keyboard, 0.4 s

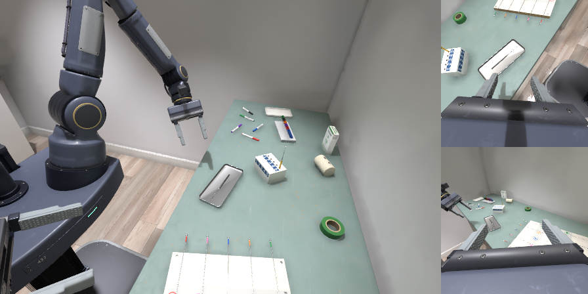R -185 294 168, 83 19 53, 54 -2 -84, 110. L -71 421 617, 33 74 -58, -94 20 -27, 66. Camera 1355, 3 59 81, 100 -5 0

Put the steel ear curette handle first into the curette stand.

L> d10 f30 s26 i11 e9 j6 x12
